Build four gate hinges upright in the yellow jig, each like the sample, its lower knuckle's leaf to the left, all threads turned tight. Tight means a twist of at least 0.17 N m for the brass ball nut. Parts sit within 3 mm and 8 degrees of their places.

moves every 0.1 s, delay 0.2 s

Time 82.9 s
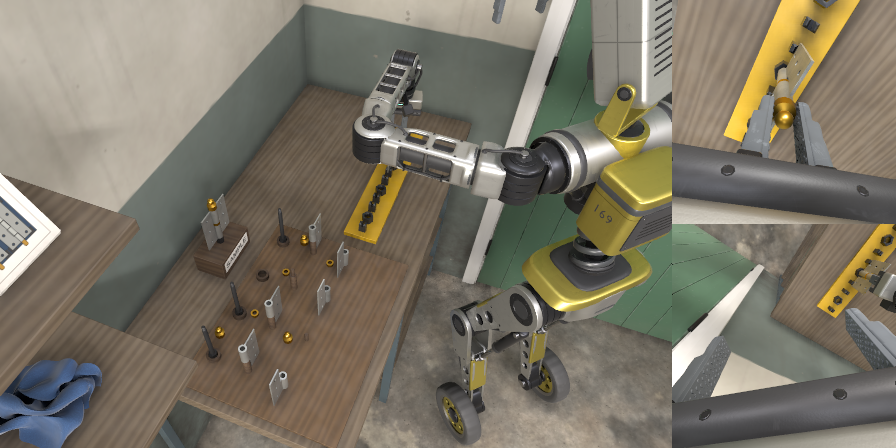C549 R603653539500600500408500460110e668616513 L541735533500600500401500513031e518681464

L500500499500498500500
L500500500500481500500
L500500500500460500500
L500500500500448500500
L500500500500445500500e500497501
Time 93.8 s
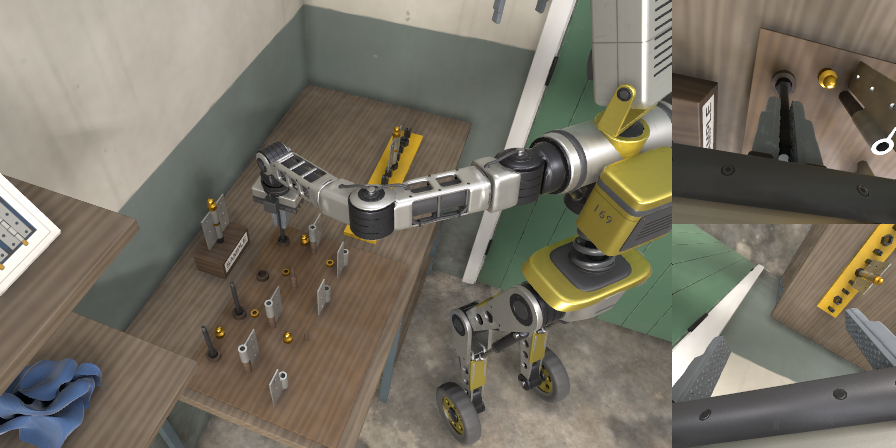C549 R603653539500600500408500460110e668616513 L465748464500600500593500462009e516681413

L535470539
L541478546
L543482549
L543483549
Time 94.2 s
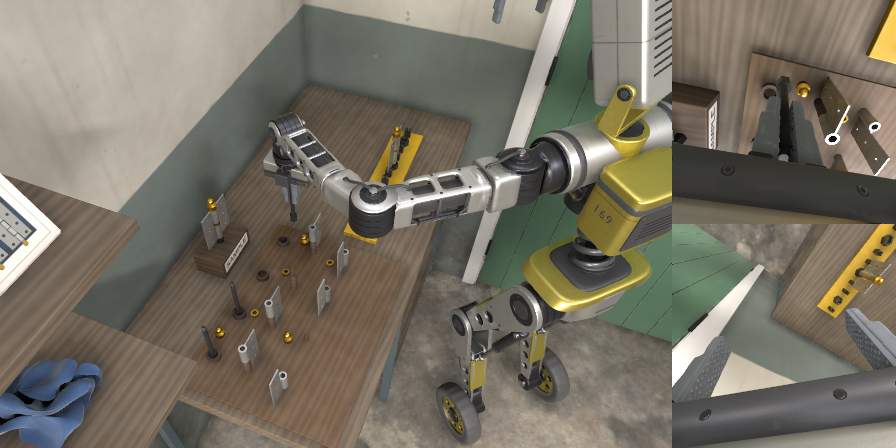C549 R603653538500600500408500460110e668616512 L475735474500600500593500462009e515680414

L543482549
L544482548e495497536
L544482548e497496540
L543482549e500496545
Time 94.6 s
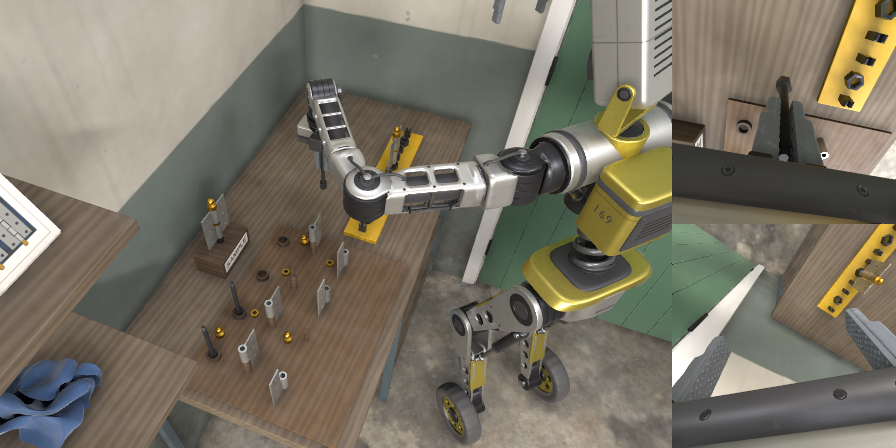C549 R603653539500600500408500460110e668616512 L493727495500600500593500463009e513681426

L543483549e504496548
L543482549e508493551
L543482548e512491552
L544482548
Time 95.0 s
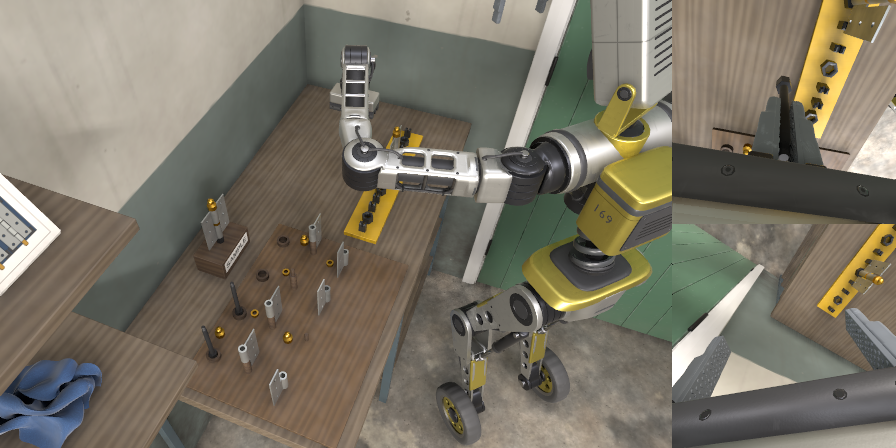C549 R603653539500600500408500460110e668616513 L513719516500600500593500462009e513679445

L544482548
L543485548
L543493549
L541507546
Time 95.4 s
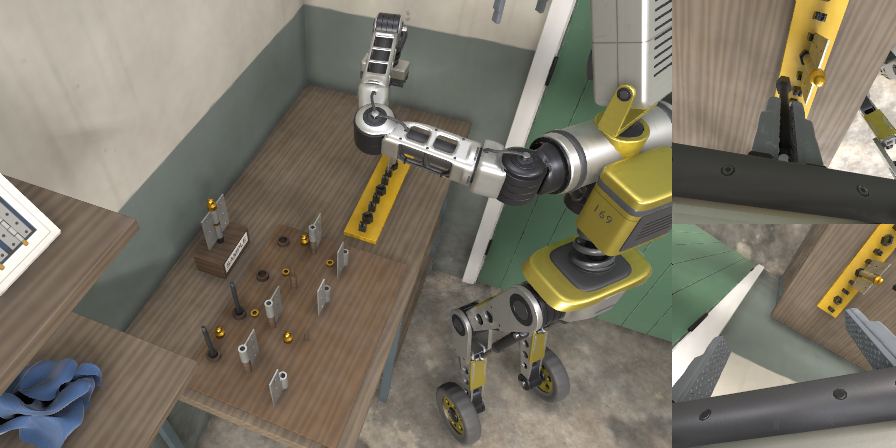C549 R603653539500600500408500460110e668616512 L534711539500600499593500462009e523674474

L531530536
L519551523
L508561510
L502557503
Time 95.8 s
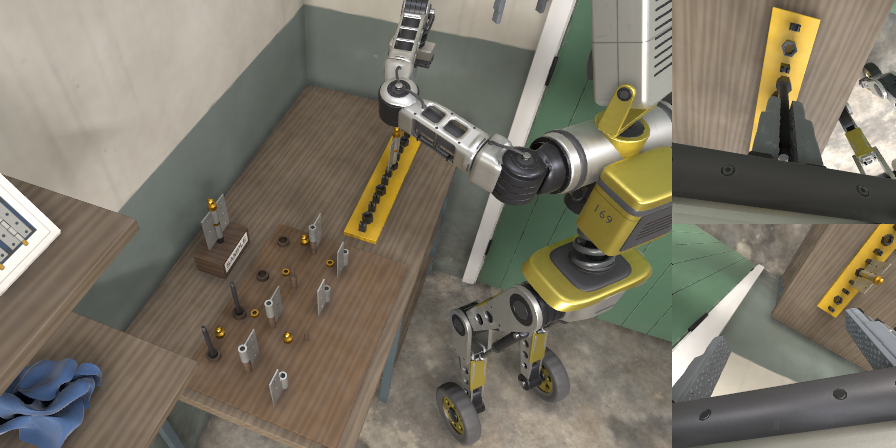C549 R604653539500600500408500460110e668616512 L549715556500600499593500462009e534675487

L499543499
L499527499
L499513499
hold
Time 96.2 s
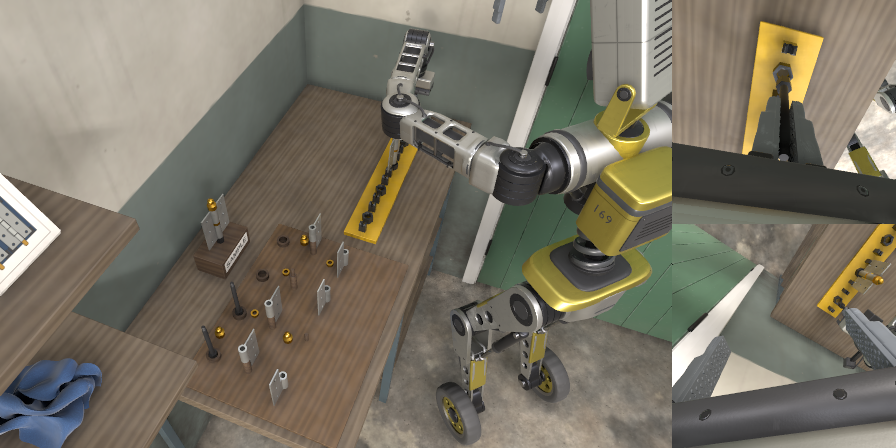C549 R603653539500600500408500460110e668616512 L551738558500600500593500462009e535686488

hold
L500500500
L500501500
L500505500
L500509500
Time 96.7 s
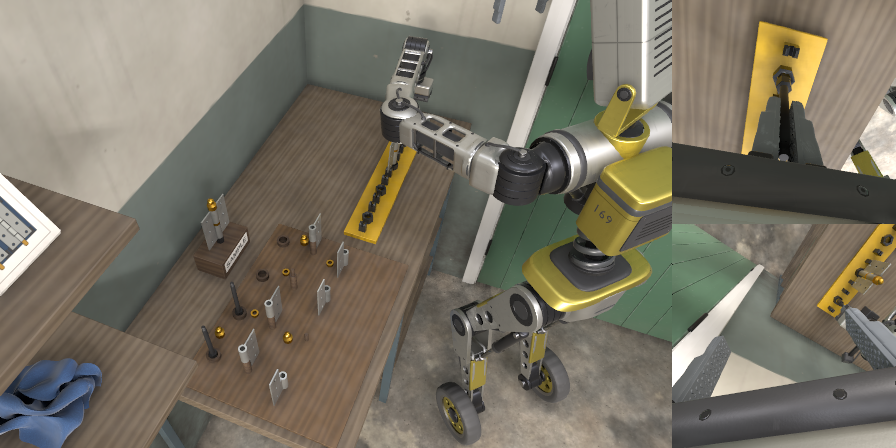C549 R603653539500600500408500460110e668616512 L551741558500600500593500462009e535687488

L500511500
L500511500
L500511500
L500511500
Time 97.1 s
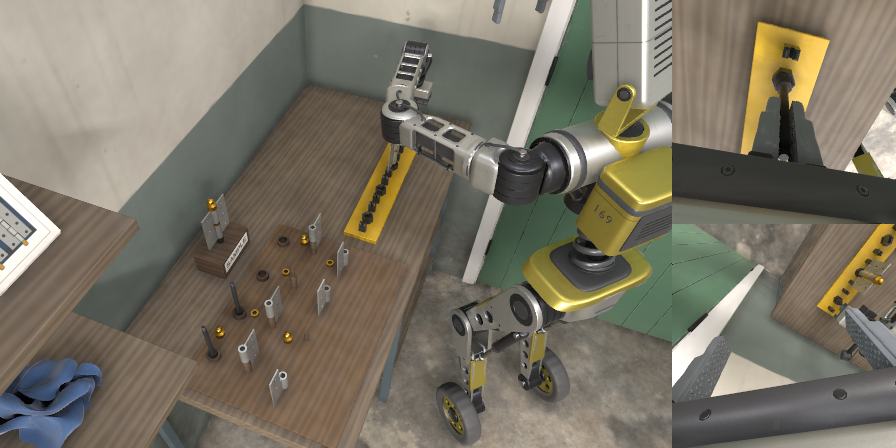C549 R603653539500600500408500460110e668616512 L551745558500600500593500462009e535689488

L500507500
hold
hold
L500500500
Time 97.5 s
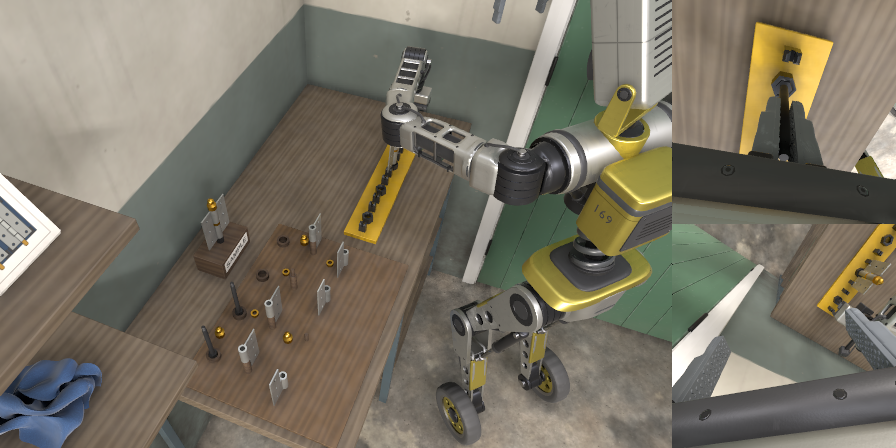C549 R604653538500600500408500460110e668616512 L551749558500600500593500462009e536691488

hold
hold
hold
L500500500500500500517
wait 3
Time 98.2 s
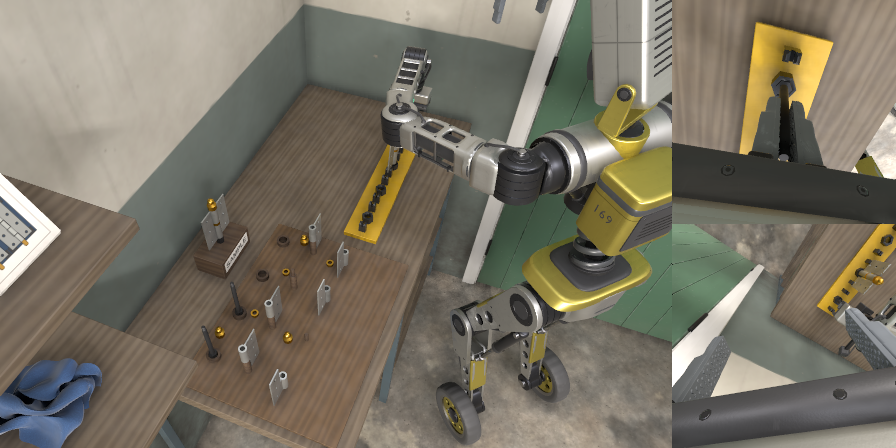C549 R603653539500600500408500460110e668616512 L551749558500600500593500462023e535690488

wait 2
L500489500
L500476500
L500461500
L499452497500500500518
